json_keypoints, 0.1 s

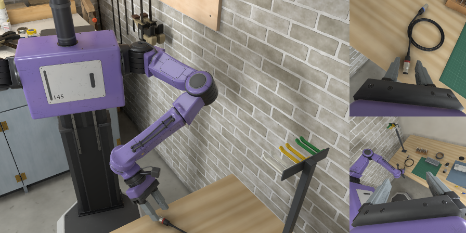R 426 -186 608, 36 66 -66, 84 -54 -8, 94. L 502 203 45, 48 43 -76, 66 -75 0, 42. Base. Camera 1177 59 929, -78 22 -59, 27 96 1
{"right": {"points": [382.2, -264.9, 686.2, 378.4, -154.6, 612.2, 473.7, -216.5, 602.9]}, "left": {"points": [444.1, 151.7, 137.2, 522.4, 180.0, 45.4, 481.3, 226.4, 45.5]}, "base": [0.0, 0.0, 0.000]}

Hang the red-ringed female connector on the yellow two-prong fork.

{"right": {"points": [381.9, -264.7, 686.3, 378.0, -154.4, 612.3, 473.4, -216.2, 603.0]}, "left": {"points": [447.6, 155.8, 119.2, 526.1, 183.7, 27.4, 485.0, 230.2, 27.4]}, "base": [0.1, 0.0, 0.001]}
